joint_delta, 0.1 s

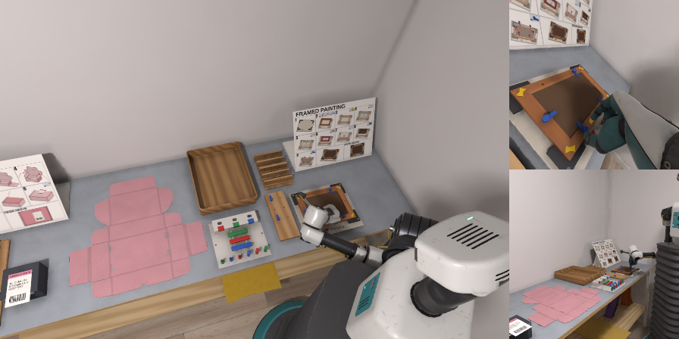R joints -17 12 108 -24 -110 117, 214 -399 67, 1 -6 -100, -49 -87 5, 13, tips 15 27 124, 15 67 125, 7 44 71, -10 40 63, -21 39 57. Torso joints 450. Base. Camera 256 311 1292, 22 -53 -82, -89 -46 6

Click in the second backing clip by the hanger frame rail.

R500500500500500500499t500500500i500500500m499500502r500500502l500500502 B500500500
